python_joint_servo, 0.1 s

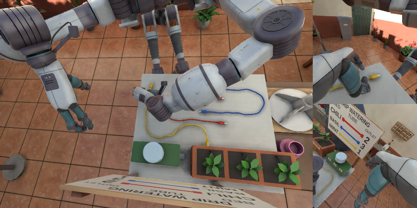R joints 138 71 -64 118 -97 95 -135, 645 -345 347, 0 0 -100, 100 0 0, 119, tips 21 -14 152, 30 130 154, 6 130 155. L joints 140 12 -116 99 -23 58 133, 482 -169 40, -52 21 -82, 39 92 -1, 13, tips 24 -35 133, 26 -82 135, 9 -54 93. Torso joints 279. Base. Camera 865 -82 792, -36 -7 -93, 17 98 -14
right.servo_j([2.402, 1.235, -1.123, 2.057, -1.686, 1.658, -2.357])
right.gripper.move(0.119)
right.move_thumb(0.021, -0.014, 0.152)
right.move_index(0.030, 0.130, 0.154)
right.move_middle(0.006, 0.130, 0.155)
left.servo_j([2.445, 0.211, -2.022, 1.727, -0.410, 1.015, 2.315])
left.gripper.move(0.013)
left.move_thumb(0.024, -0.035, 0.133)
left.move_index(0.026, -0.082, 0.135)
left.move_middle(0.009, -0.054, 0.093)
torso.move(0.279)
base.move(0.000, 0.000, 0.000)

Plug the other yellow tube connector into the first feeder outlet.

left.servo_j([2.443, 0.213, -2.025, 1.738, -0.414, 1.005, 2.314])
left.move_middle(0.009, -0.055, 0.093)
